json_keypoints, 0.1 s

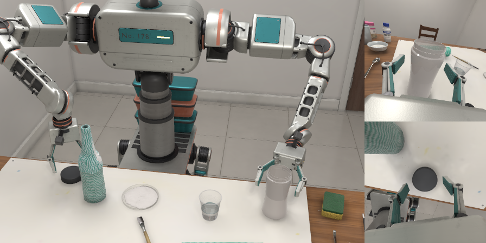R 512 -210 52, 0 0 -100, 44 -90 0, 100. L 584 517 109, 95 -27 -14, -27 -96 0, 115. Camera 1717 408 1030, -84 -14 -52, -17 99 -1
{"right": {"points": [511.8, -209.8, 172.0, 485.7, -155.8, 52.0, 538.0, -263.7, 52.0]}, "left": {"points": [469.6, 549.1, 126.2, 565.5, 451.7, 108.7, 602.3, 581.9, 109.1]}}

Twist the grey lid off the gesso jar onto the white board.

{"right": {"points": [511.0, -209.4, 219.5, 484.8, -155.6, 99.5, 537.2, -263.4, 99.5]}, "left": {"points": [438.5, 558.4, 127.2, 534.4, 461.0, 109.9, 571.2, 591.2, 110.2]}}
